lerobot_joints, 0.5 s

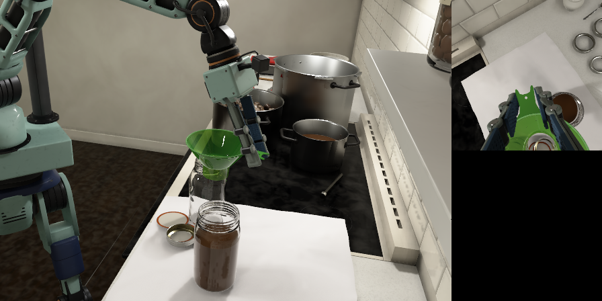R joints -28 34 11 68 -10 54 10, 610 386 288, 37 22 -90, 50 -87 0, 30. Torso joints 433. Camera 1205 -120 663, -73 53 -43, 56 83 6
{"j1.pos": -27.8, "j2.pos": 33.9, "j3.pos": 10.9, "j4.pos": 68.1, "j5.pos": -10.4, "j6.pos": 53.5, "j7.pos": 10.1, "grip.pos": 22, "t1.pos": 432.9}

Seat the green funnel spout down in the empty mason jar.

{"j1.pos": -37.2, "j2.pos": 29.7, "j3.pos": 10.2, "j4.pos": 75.1, "j5.pos": -13.0, "j6.pos": 55.5, "j7.pos": 21.0, "grip.pos": 0, "t1.pos": 432.9}
